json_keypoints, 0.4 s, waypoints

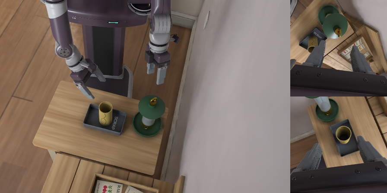R 423 27 235, 22 52 -83, 92 -38 0, 86. L 421 255 358, 31 6 -95, 82 49 30, 60. Base. Camera 1085 134 1338, -50 7 -86, -4 99 11
{"right": {"points": [397.3, -34.9, 334.6, 374.6, 47.3, 235.0, 472.2, 6.9, 235.4]}, "left": {"points": [383.9, 248.5, 471.8, 454.1, 275.1, 369.9, 388.2, 235.6, 346.0]}, "base": [0.0, 0.0, 0.000]}

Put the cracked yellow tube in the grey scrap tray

{"right": {"points": [397.1, -34.5, 335.9, 374.3, 47.7, 236.3, 471.9, 7.3, 236.7]}, "left": {"points": [383.4, 248.4, 472.0, 453.6, 275.1, 370.1, 387.7, 235.6, 346.1]}, "base": [0.2, 0.0, 0.000]}
